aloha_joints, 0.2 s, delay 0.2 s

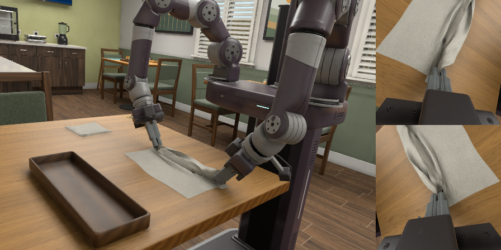R joints 19 41 30 104 66 42 -150, 366 -149 23, 0 64 -76, 92 -30 -26, 3. L joints 15 23 60 85 62 44 -139, 365 127 24, -1 -64 -77, -92 -30 26, 4. Torso joints 650. Base. Camera 898 559 332, -66 -71 -26, -75 65 10
[0.260, 0.409, 1.042, 1.478, 1.078, 0.776, -2.432, 0.04, 0.328, 0.715, 0.527, 1.816, 1.149, 0.731, -2.615, 0.03, 0.650, 0.000, 0.000, 0.000]

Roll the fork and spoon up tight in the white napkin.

[0.260, 0.470, 0.910, 1.591, 1.112, 0.758, -1.787, 0.02, 0.327, 0.753, 0.430, 1.890, 1.159, 0.727, -1.934, 0.02, 0.650, 0.000, 0.000, 0.000]
